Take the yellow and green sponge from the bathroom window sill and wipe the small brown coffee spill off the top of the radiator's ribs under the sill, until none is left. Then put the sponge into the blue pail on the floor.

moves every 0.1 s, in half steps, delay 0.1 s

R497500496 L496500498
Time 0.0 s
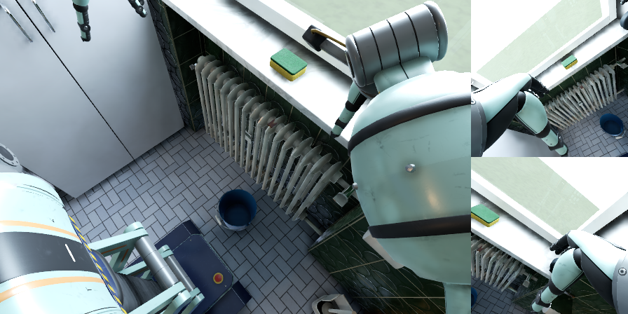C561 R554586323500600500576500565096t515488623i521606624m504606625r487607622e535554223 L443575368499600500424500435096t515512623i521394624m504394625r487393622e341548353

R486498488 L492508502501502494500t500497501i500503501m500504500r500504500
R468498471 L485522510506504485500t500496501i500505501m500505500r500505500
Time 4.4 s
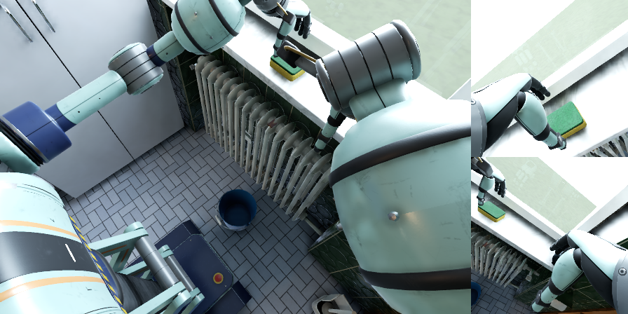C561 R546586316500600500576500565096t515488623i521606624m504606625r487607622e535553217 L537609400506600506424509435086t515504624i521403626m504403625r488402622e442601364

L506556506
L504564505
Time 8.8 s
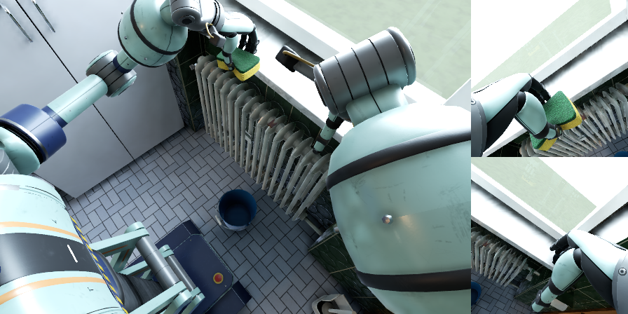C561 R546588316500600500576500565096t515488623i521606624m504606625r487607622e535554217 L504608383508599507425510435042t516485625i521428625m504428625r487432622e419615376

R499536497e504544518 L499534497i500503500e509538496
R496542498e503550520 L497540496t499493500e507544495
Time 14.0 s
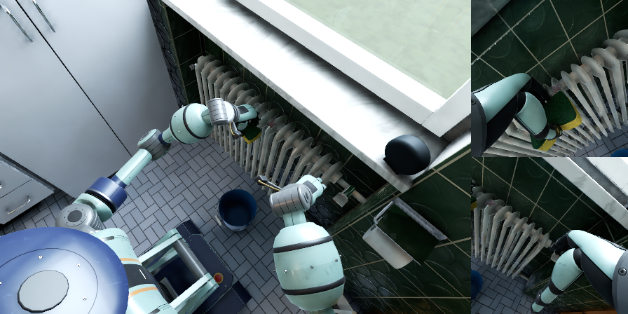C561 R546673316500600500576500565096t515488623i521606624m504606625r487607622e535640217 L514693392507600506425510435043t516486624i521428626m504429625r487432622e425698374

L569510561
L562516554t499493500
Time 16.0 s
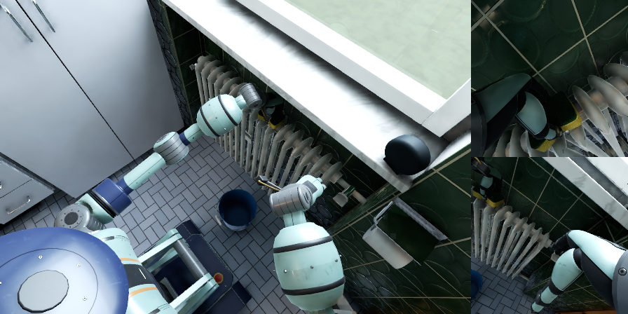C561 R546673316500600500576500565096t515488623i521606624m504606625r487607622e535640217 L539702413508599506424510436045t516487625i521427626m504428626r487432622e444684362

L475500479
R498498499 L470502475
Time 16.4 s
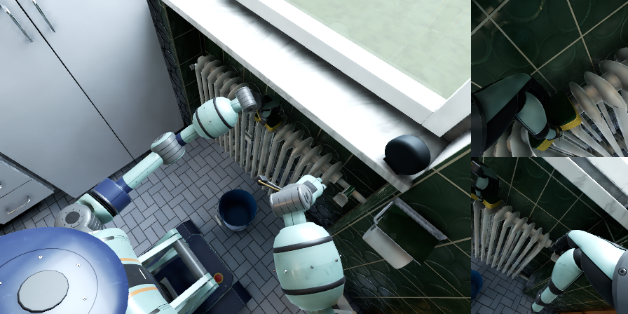C561 R546673316500600500576500565096t515488623i521606624m504606625r487607622e535640217 L534702409508599507424511436045t516487625i521427626m504428626r487432622e440689365

L494504494
L507502508
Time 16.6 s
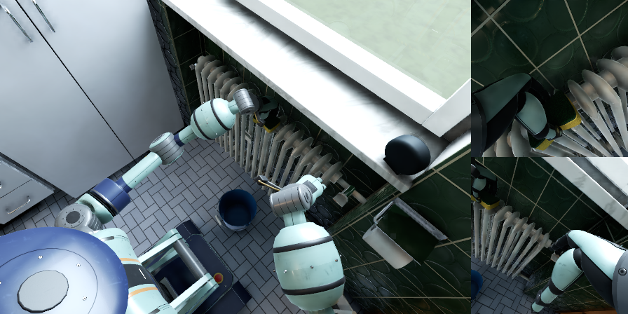C561 R546673316500600500576500565096t515488623i521606624m504606625r487607622e535640217 L533702408509599507424511436045t515487625i521427626m504428626r487432622e438692367

L518500517
L523500520
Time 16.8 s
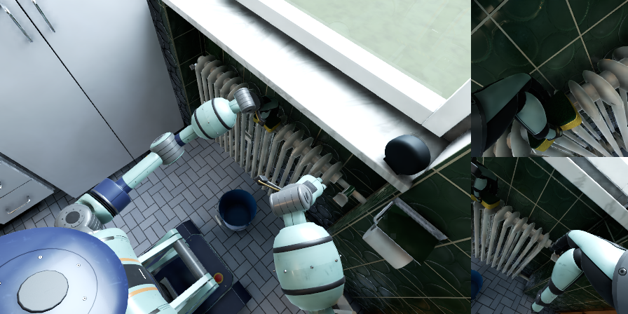C561 R546673316500600500576500565096t515488623i521606624m504606625r487607622e535640217 L535702410508599506424510435045t516487625i521427626m504428626r487432622e439691366

L521500516
L511500508
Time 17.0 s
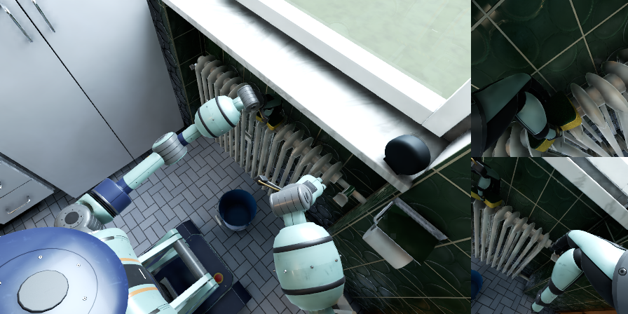C561 R546673316500600500576500565096t515488623i521606624m504606625r487607622e535640217 L538702412508599506424510436045t515487625i521427626m504428626r487432622e442687364

L495500497
L481500485
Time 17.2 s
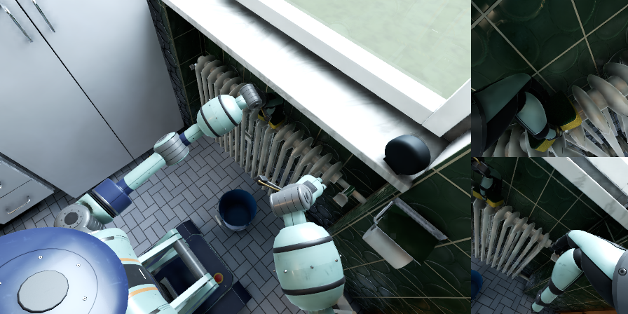C561 R546673316500600500576500565096t515488623i521606624m504606625r487607622e535640217 L539702413508599506424510436045t515487625i521427626m504428626r487432622e445684362

L473502478
L470494475
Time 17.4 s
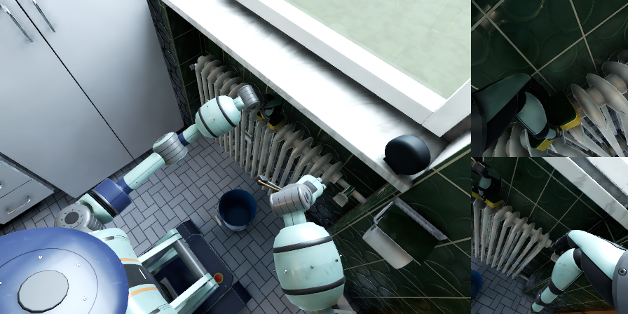C561 R546673316500600500576500565096t515488623i521606624m504606625r487607622e535640217 L537702411508599507424511436045t515487625i521427626m504428626r487432622e443687363

L469478474
L465464472
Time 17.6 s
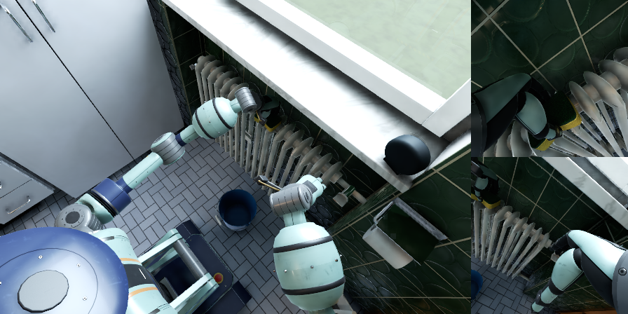C561 R546673316500600500576500565096t515488623i521606624m504606625r487607622e535640217 L534701409508599507424511436045t516487625i521427626m504428626r487432622e440690366

L446462461
L425470454
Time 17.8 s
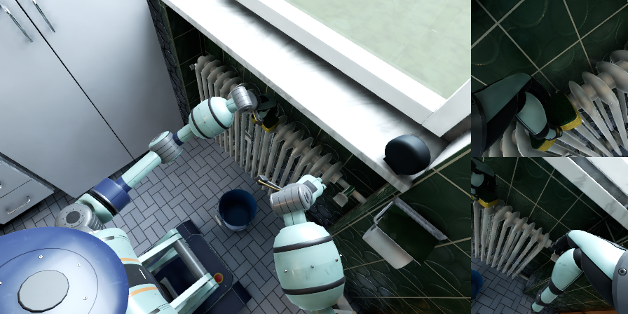C561 R546673316500600500576500565096t515488623i521606624m504606625r487607622e535640217 L530698406508599507424511436045t516487625i521427626m504428626r487432622e438691367

L410478451
L410484451
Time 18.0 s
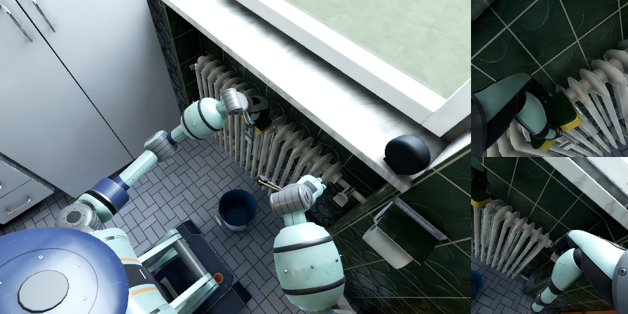C561 R546673316500600500576500565096t515488623i521606624m504606625r487607622e535640217 L522695401509599507424511436045t515487625i521427626m504428626r487432622e432695371

L417488455
L433494464
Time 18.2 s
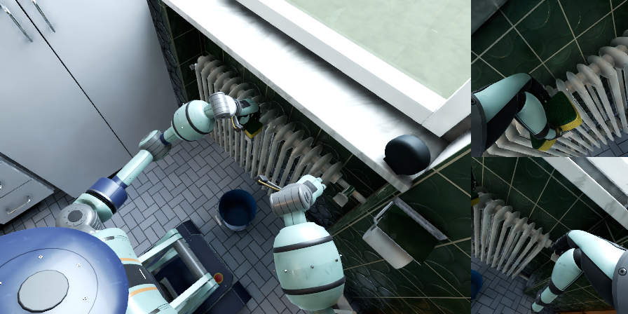C561 R546673316500600500576500565096t515488623i521606624m504606625r487607622e535640217 L512694396509599507424511436045t515487625i521427626m504428626r487432622e426698374

L449498472
L468500480
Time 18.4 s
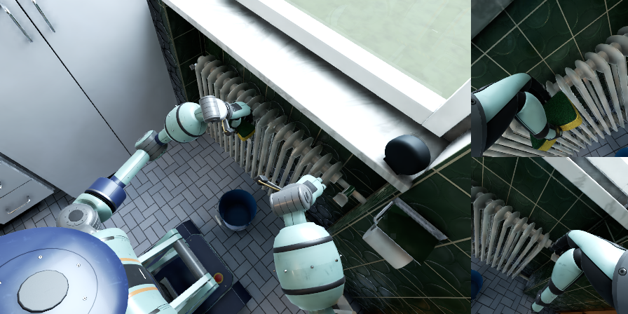C561 R546673316500600500576500565096t515488623i521606624m504606625r487607622e535640217 L506694393509599507424511436045t515487625i521427626m504428626r487432622e421701375

L482500490
hold
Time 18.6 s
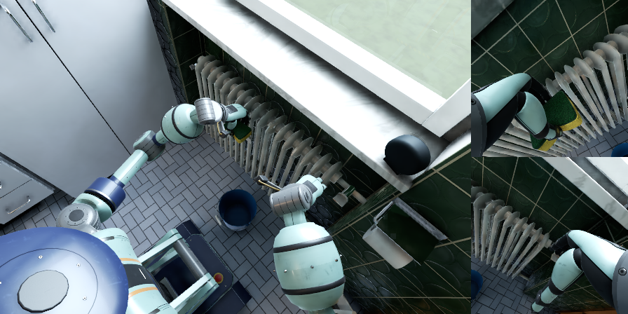C561 R546673316500600500576500565096t515488623i521606624m504606625r487607622e535640217 L503694391508599507424511436045t515487625i521427626m504428626r487432622e419702376

hold
L501522489498500499500
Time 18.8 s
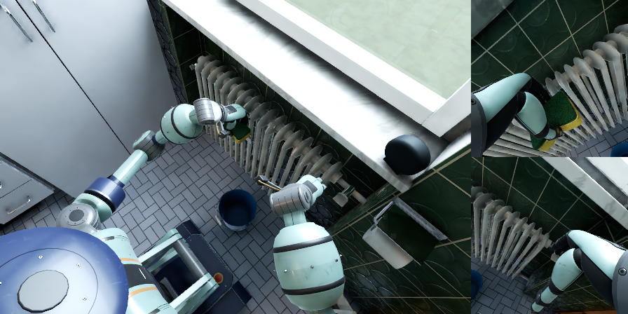C561 R546673316500600500576500565096t515488623i521606624m504606625r487607622e535640217 L503694391508599507424511436045t515487625i521427626m504428626r487432622e418703376

L502552480496500500500
L500580475496500500500
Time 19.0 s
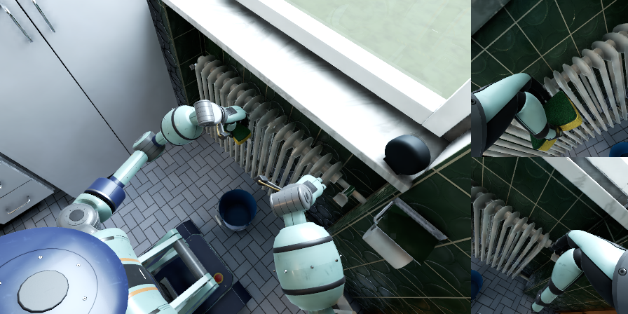C561 R546673316500600500576500565096t515488623i521606624m504606625r487607622e535640217 L503697390508599506424510435045t515487625i521427626m504428626r487432622e418704376

L500594470496500500500
L500600466494500499500
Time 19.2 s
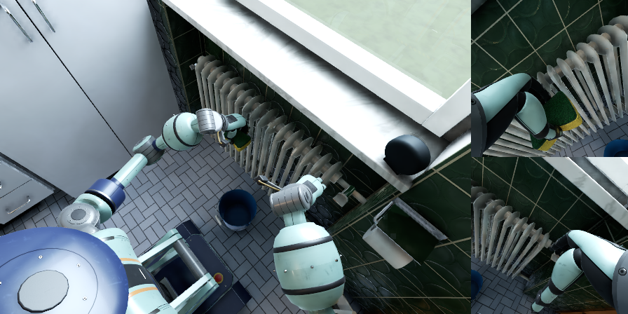C561 R546673316500600500576500565096t515488623i521606624m504606625r487607622e535640217 L503706388508600504424509435045t515487625i521427626m504428626r487432622e416709375

L500600466494500499500
L500602466493500501500
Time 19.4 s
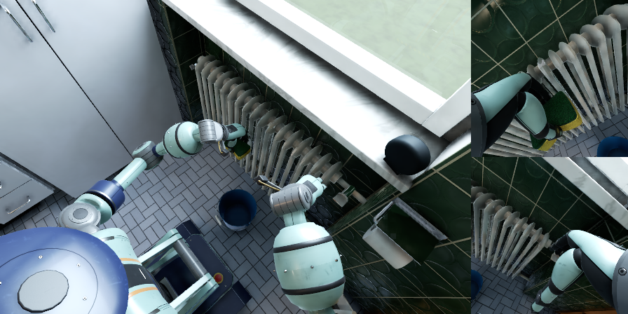C561 R546673316500600500576500565096t515488623i521606624m504606625r487607622e535640217 L504717384509600502424508435045t515487625i521427626m504428626r487432622e414716373

L500602466493500501500
L501602464494500499500
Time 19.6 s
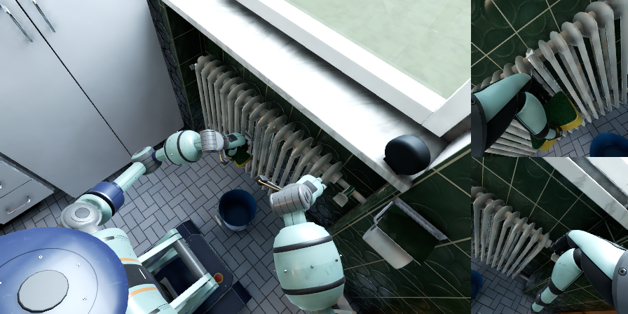C561 R546673316500600500576500565096t515488623i521606624m504606625r487607622e535640217 L504728381508600500424506435045t515487625i521427626m504428626r487432622e411723371

L500602466494500499500e477550476
L500602466494500499500
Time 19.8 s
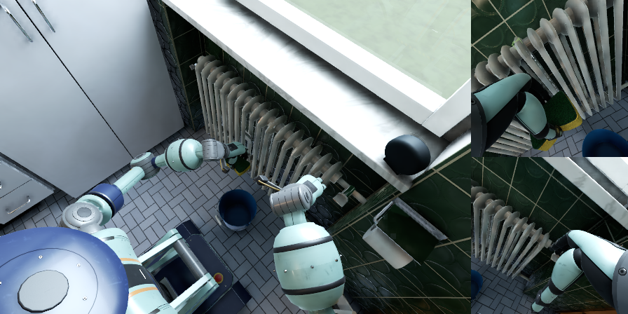C561 R546673316500600500576500565096t515488623i521606624m504606625r487607622e535640217 L504739377509600497424505435045t515487625i521427626m504428626r487432622e408729368

L499600468494500499500
L500602466494500499500
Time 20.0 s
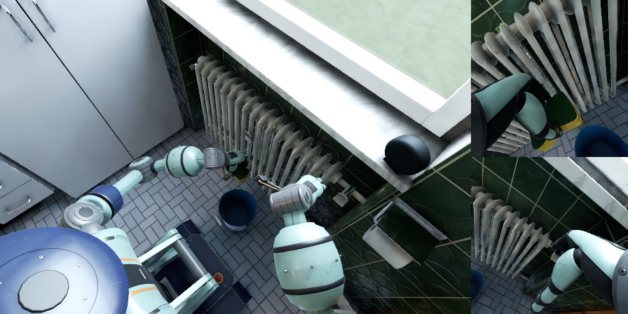C561 R546673316500600500576500565096t515488623i521606624m504606625r487607622e535640217 L505749374509599495424504435045t515487625i521427626m504428626r487432622e405733366

L500604466494500499500
L501602469496500500500
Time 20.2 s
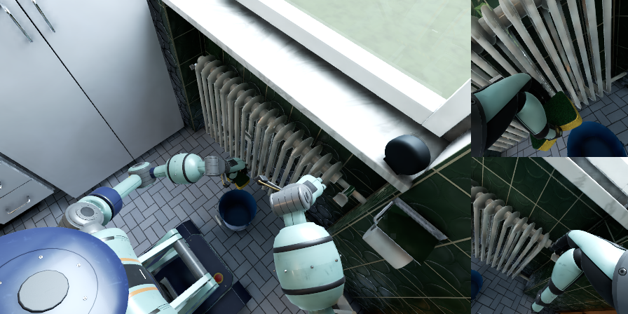C561 R546673316500600500576500565096t515488623i521606624m504606625r487607622e535640217 L505760370509599493424502435045t515487625i521427626m504428626r487432622e403738363

L501604469496500500500
L500602470494500499500
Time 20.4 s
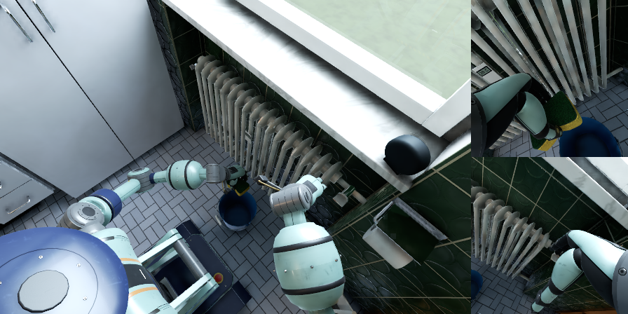C561 R546673316500600500576500565096t515488623i521606624m504606625r487607622e535640217 L505771367509599491424501435045t515487625i521427626m504428626r487432622e401743359

L499602472
L500602475496500498500e499526468
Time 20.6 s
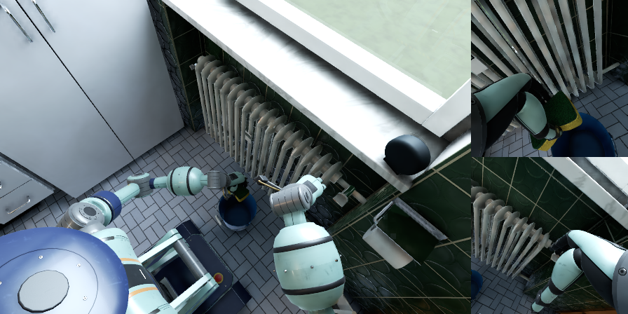C561 R546673316500600500576500565096t515488623i521606624m504606625r487607622e535640217 L505782364509599488424499434045t515487625i521427626m504428626r487432622e400747355

L501604478496500498500e503524470
L501604482
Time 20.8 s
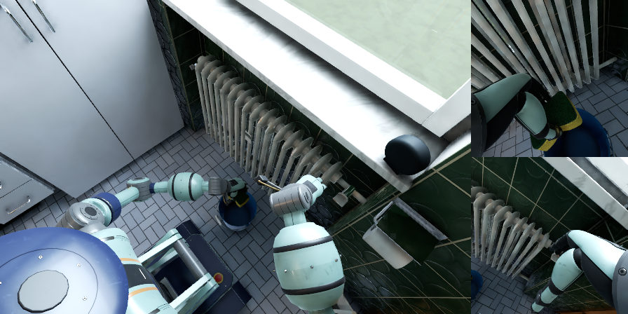C561 R546673316500600500576500565096t515488623i521606624m504606625r487607622e535640217 L506794362510599487424499434045t515487625i521427626m504428626r487432622e399750352

L500602484498500499500
L497590489
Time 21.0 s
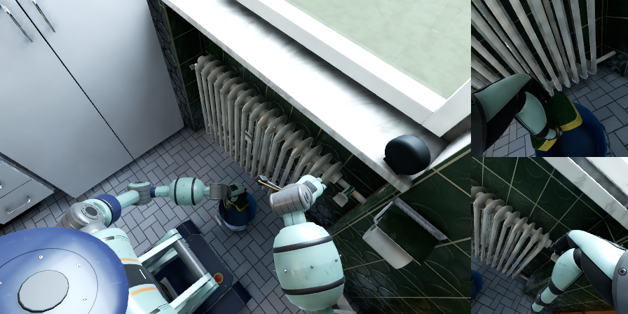C561 R546673316500600500576500565096t515488623i521606624m504606625r487607622e535640217 L506805360510599486424499435045t515487625i521427626m504428626r487432622e398753349

L498576492
L499554497500500500500
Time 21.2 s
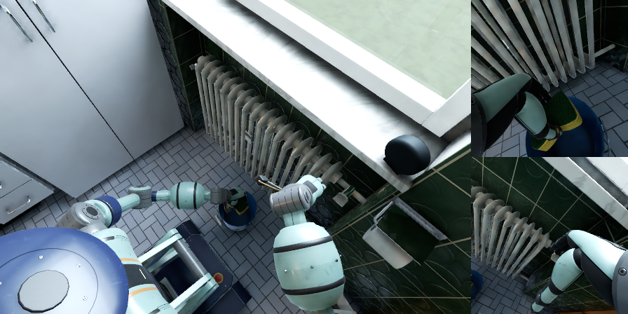C561 R546673316500600500576500565096t515488623i521606624m504606625r487607622e535640217 L506814359510598486424498435045t515487625i521427626m504428626r487432622e399755345

L499536497
L497518501
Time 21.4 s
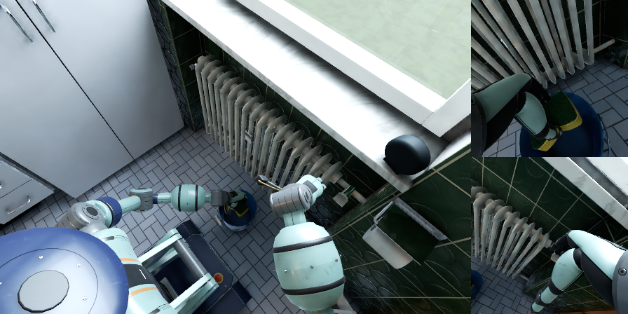C561 R546673316500600500576500565096t515488623i521606624m504606625r487607622e535640217 L506820359510598485424498435045t515487625i521427626m504428626r487432622e400756343

hold
hold
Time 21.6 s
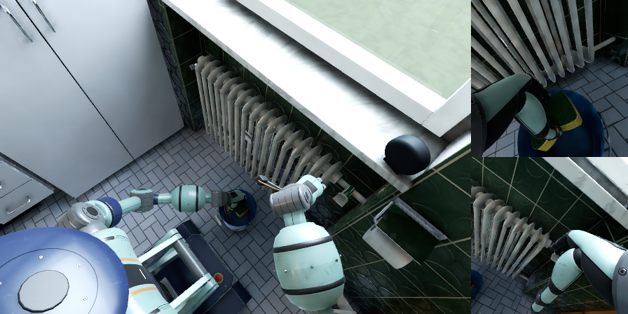C561 R546673316500600500576500565096t515488623i521606624m504606625r487607622e535640217 L506822359510598485424498435045t515487625i521427626m504428626r487432622e400757342

hold
hold
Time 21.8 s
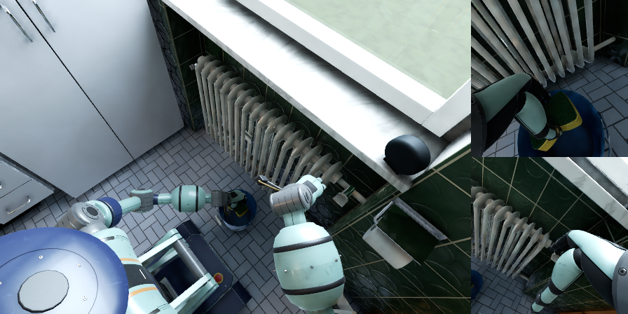C561 R546673316500600500576500565096t515488623i521606624m504606625r487607622e535640217 L506822359510598486424498435045t515487625i521427626m504428626r487432622e400757342

hold
L502496501
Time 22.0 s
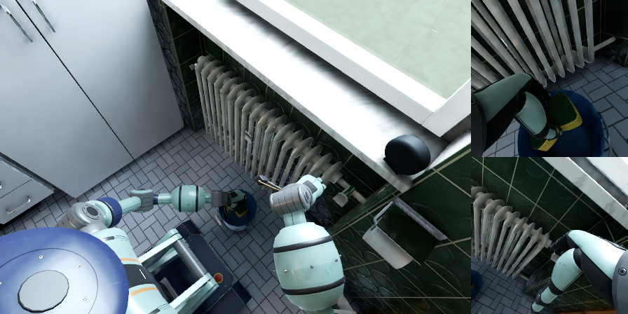C561 R546673316500600500576500565096t515488623i521606624m504606625r487607622e535640217 L506822359510598486424498435045t515487625i521427626m504428626r487432622e400757342

hold
hold
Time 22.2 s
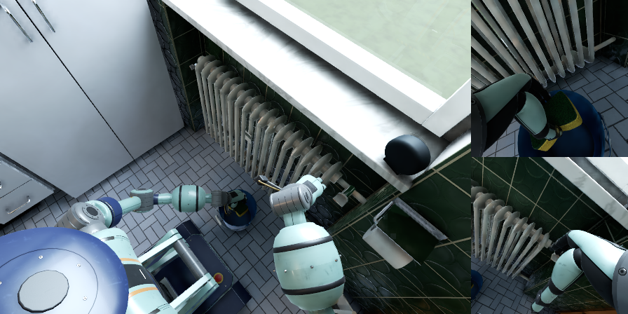C561 R546673316500600500576500565096t515488623i521606624m504606625r487607622e535640217 L506821359510598486424498434045t515487625i521427626m504428626r487432622e401757342

hold
L497522496
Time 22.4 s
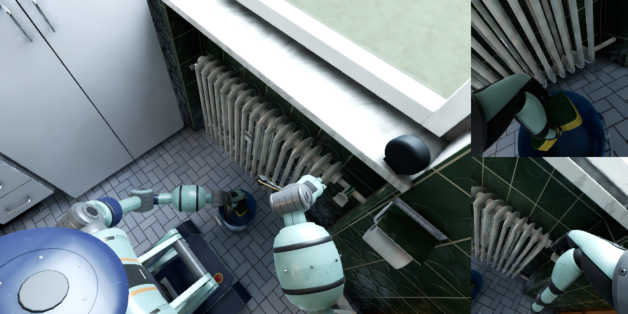C561 R546673316500600500576500565096t515488623i521606624m504606625r487607622e535640217 L506821359510598486424498434045t515487625i521427626m504428626r487432622e401757342

L497548496
L497572496
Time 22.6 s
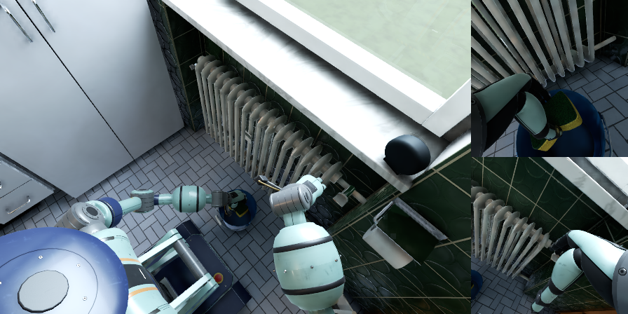C561 R546673316500600500576500565096t515488623i521606624m504606625r487607622e535640217 L506825359510598485424498435045t515487625i521427626m504428626r487432622e401757342

L498582499
L497586496
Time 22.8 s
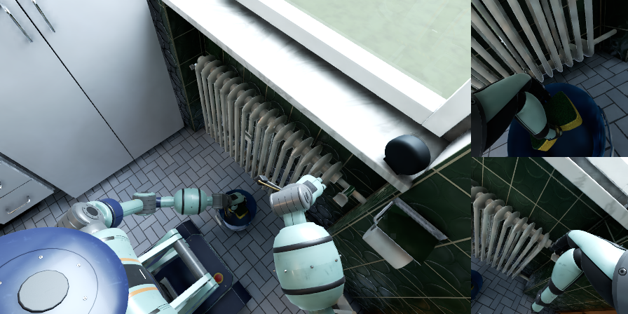C561 R546673316500600500576500565096t515488623i521606624m504606625r487607622e535640217 L506833359510598485424498434045t515487625i521427626m504428626r487432622e403758339

L496584498
L497576496
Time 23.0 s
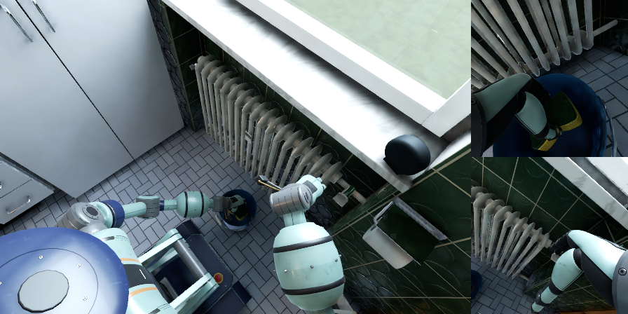C561 R546673316500600500576500565096t515488623i521606624m504606625r487607622e535640217 L506842359510598485424498434045t515487625i521427626m504428626r487432622e407758336

L496564495500502500500
L496546495
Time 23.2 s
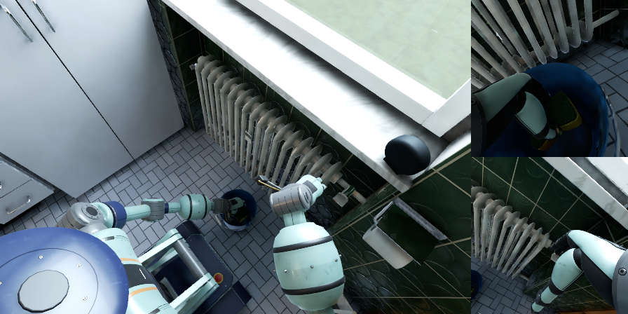C561 R546673316500600500576500565096t515488623i521606624m504606625r487607622e535640217 L506851358510598485424498435045t515487625i521427626m504428626r487432622e413758333

L495528497
L496512495
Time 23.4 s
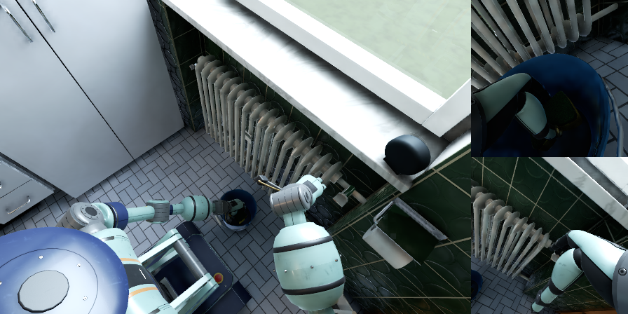C561 R546673316500600500576500565096t515488623i521606624m504606625r487607622e535640217 L506856359510598485424498435045t515487625i521427626m504428626r487432622e419757331

hold
hold
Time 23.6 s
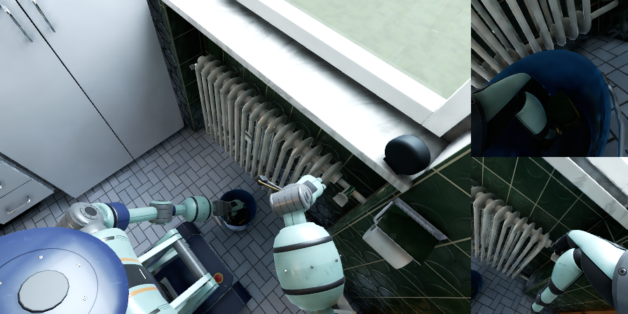C561 R546673316500600500576500565096t515488623i521606624m504606625r487607622e535640217 L506857359510598485424498435045t515487625i521427626m504428626r487432622e422756329

hold
L496492495t500493499
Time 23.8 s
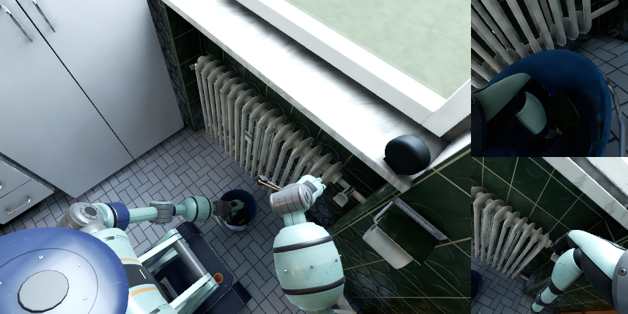C561 R546673316500600500576500565096t515488623i521606624m504606625r487607622e535640217 L506857359510598485424498435045t515487625i521427626m504428626r487432622e423756329

L496490495t499499500i500497500m500495500r500495500
Lt499509500i500485500m500484500r500481501
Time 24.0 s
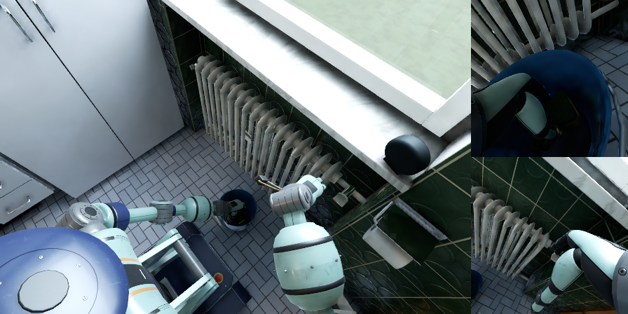C561 R546673316500600500576500565096t515488623i521606624m504606625r487607622e535640217 L506857359510598485424498435045t516487625i521427626m504428626r487432622e423756329

Lt499514499i500479499m501480500r501476500
L496490495t500513499i500481499m501480499r501481499
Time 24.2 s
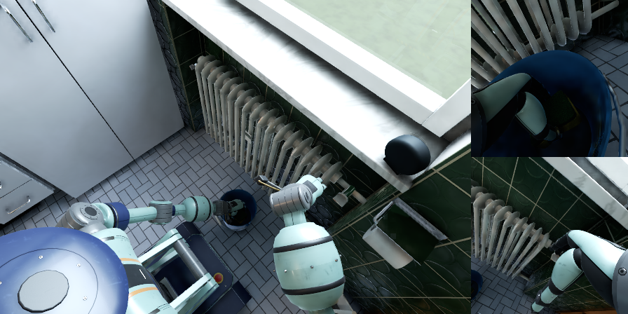C561 R546673316500600500576500565096t515488623i521606624m504606625r487607622e535640217 L506857359510598485424498435060t515493625i521417626m503418626r487419623e422756329

L496486495i500489499m500488499r501487498
L497472496i500497500m500495500
